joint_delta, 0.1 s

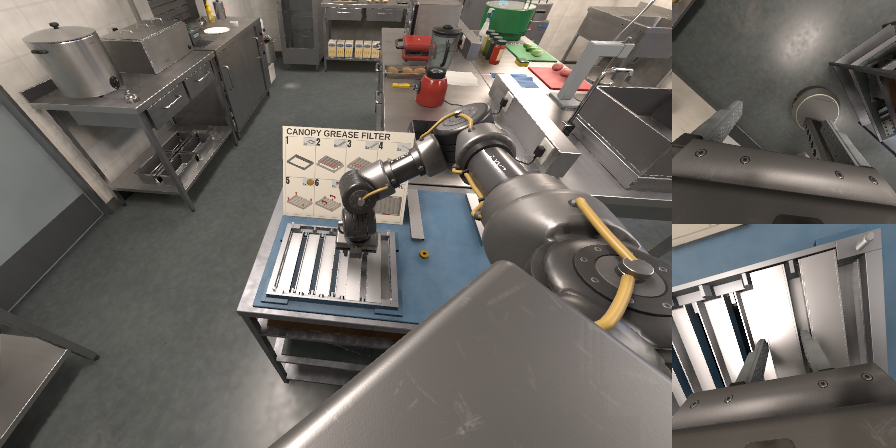R joints 81 46 -116 109 -65 -31 13, 469 -366 41, 20 -17 -97, -66 -75 0, 46. L joints -28 125 23 116 -68 23 136, 418 475 325, 0 0 -100, 0 -100 0, 110. Torso joints 906. Base. Head -35 48. Camera 115 -45 700, 55 -38 -74, -57 -82 0

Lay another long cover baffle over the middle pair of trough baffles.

R522506506524472512520508 L501499500501500500500500 B500500500
